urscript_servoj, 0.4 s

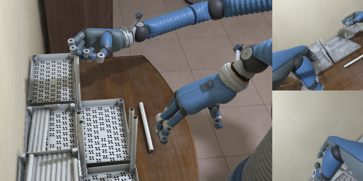R joints 53 38 126 74 -29 -2 -6, 956 -191 978, 42 91 -1, 91 -42 7, 11, tips 30 49 176, 32 101 178, 11 70 119, -18 65 106. L joints 152 25 25 119 -93 -33 82, 645 220 993, 0 0 -100, -100 0 0, 154, tips 27 17 196, 37 -167 198, 7 -168 200, -22 -169 194. Torso joints 165. Camera 989 1123 1978, -13 -73 -67, -99 15 4
servoj([0.9194, 0.6605, 2.2053, 1.2945, -0.4974, -0.0321, -0.0977]) # right
rq_move(237) # right
set_thumb([0.030, 0.049, 0.176]) # right
set_index([0.032, 0.101, 0.178]) # right
set_middle([0.011, 0.070, 0.119]) # right
set_ring([-0.018, 0.065, 0.106]) # right
servoj([2.6599, 0.4347, 0.4398, 2.0827, -1.6157, -0.5804, 1.4288]) # left
rq_move(0) # left
set_thumb([0.027, 0.017, 0.196]) # left
set_index([0.037, -0.167, 0.198]) # left
set_middle([0.007, -0.168, 0.200]) # left
set_ring([-0.022, -0.169, 0.194]) # left
set_torso([0.165])

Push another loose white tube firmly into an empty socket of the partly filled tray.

servoj([0.8969, 0.6604, 2.1979, 1.2661, -0.4683, -0.0531, -0.0704]) # right
rq_move(234) # right
set_index([0.026, 0.105, 0.180]) # right
set_middle([0.010, 0.070, 0.119]) # right
set_ring([-0.018, 0.064, 0.107]) # right
servoj([2.6585, 0.4338, 0.4410, 2.0790, -1.6107, -0.5813, 1.4235]) # left
set_torso([0.164])
